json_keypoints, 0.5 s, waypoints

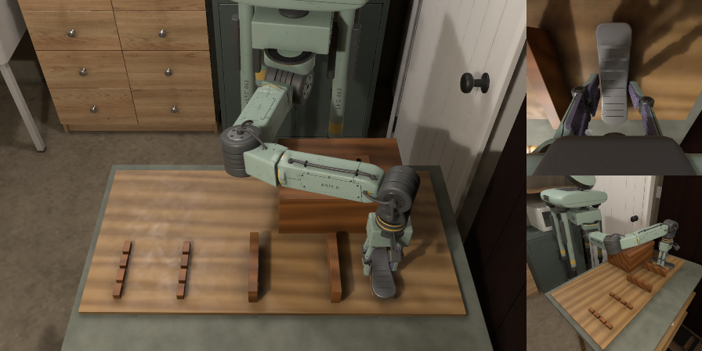R 707 269 50, 0 0 -100, -14 99 0, 48. Base. Camera 1466 131 1097, -68 -11 -72, -15 99 -1
{"arm": {"points": [706.8, 269.3, 169.8, 711.9, 235.5, 49.8, 702.1, 302.9, 49.7]}, "base": [0.0, 0.0, 0.000]}

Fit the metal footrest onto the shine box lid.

{"arm": {"points": [706.9, 269.4, 169.6, 711.2, 240.4, 49.7, 702.7, 298.1, 49.6]}}
